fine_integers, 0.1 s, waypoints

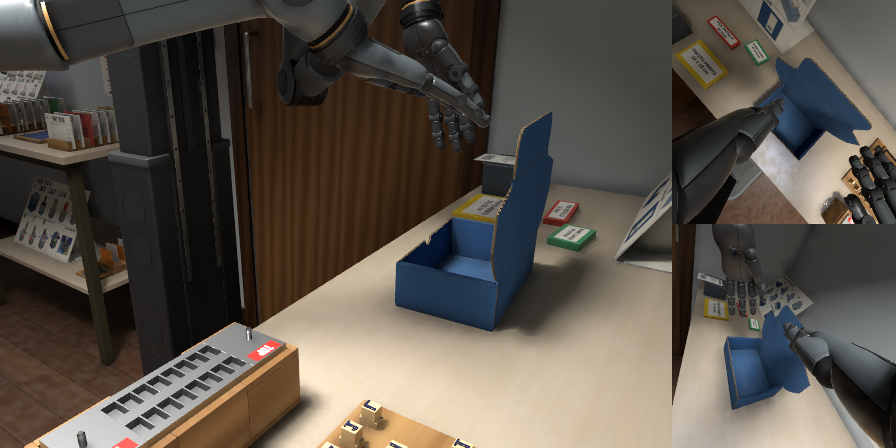R 431 -128 246, -1 19 -98, 67 73 13, 29, tips 58 103 74, 33 143 97, 6 153 102, -22 144 97. L 409 28 271, 14 -81 -57, -30 -58 76, 27, tips 58 -103 74, 33 -140 100, 6 -153 101, -22 -144 97. Base. Camera 718 -705 376, -51 79 -34, 84 54 -1
43065,-12758,24571,-10973,-28487,-2621,2854,5834,10288,7413,3333,14287,9680,560,15297,10174,-2184,14399,9738,40898,2796,27130,21796,-2575,3216,2674,5771,-10320,7375,3293,-13976,10036,560,-15312,10147,-2189,-14443,9718,0,0,0

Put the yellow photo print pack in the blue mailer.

42579,-11920,24188,-12038,-27336,-2606,2840,5805,10285,7414,3345,14282,9685,560,15263,10225,-2173,14414,9723,40877,2813,27048,21773,-2672,3299,2563,5836,-10346,7355,3293,-13875,10037,560,-15319,10139,-2136,-14346,9775,0,-1,9
